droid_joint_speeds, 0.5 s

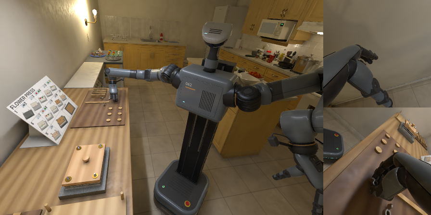R joints -38 58 51 61 100 -100 -107, 101 -717 886, 0 -1 -100, 66 75 -1, 14, tips 17 30 123, 25 62 124, 6 59 125, -13 40 67. L joints 61 136 -60 130 -97 72 -99, 379 443 1116, -1 0 -100, -50 -87 1, 96, tips 17 13 122, 29 -106 123, 6 -107 125, -18 -107 121. Torso joints 693. Camera 839 223 1548, -72 -45 -53, -57 82 8

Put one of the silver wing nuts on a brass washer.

[0.00, 0.00, 0.00, 0.00, 0.00, 0.00, 0.00, 1.00, 0.001, 0.012, -0.002, -0.001, -0.007, 0.000, 0.000, -0.007, -0.002, 0.000, 0.000, -0.003, 0.00, 0.00, 0.00, 0.00, 0.00, 0.00, 0.00, 0.00, 0.000, 0.000, 0.000, 0.000, 0.000, 0.000, 0.000, 0.000, 0.000, 0.000, 0.000, 0.000, 0.000]
